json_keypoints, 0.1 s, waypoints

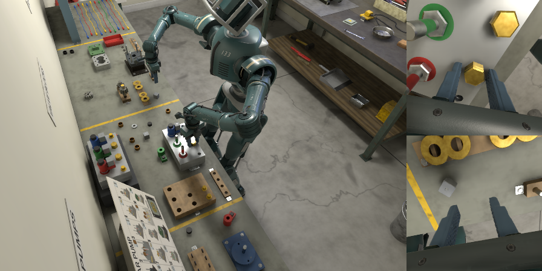R 365 -310 102, -1 -1 -100, -1 -100 1, 45. L 360 205 74, 0 1 -100, -97 -23 0, 37. Base. Camera 729 1041 1160, -30 -59 -75, -90 44 1
{"right": {"points": [365.6, -309.4, 221.9, 365.4, -277.9, 101.7, 364.6, -342.6, 102.1]}, "left": {"points": [360.3, 204.2, 194.3, 332.0, 198.6, 74.3, 387.4, 211.8, 74.2]}, "base": [0.0, 0.0, 0.000]}

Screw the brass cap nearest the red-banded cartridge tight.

{"right": {"points": [364.4, -310.0, 221.4, 364.4, -278.2, 101.2, 364.1, -342.9, 101.6]}, "left": {"points": [361.3, 205.2, 194.1, 343.9, 182.6, 74.2, 376.6, 229.2, 74.1]}, "base": [0.4, -0.5, 0.000]}
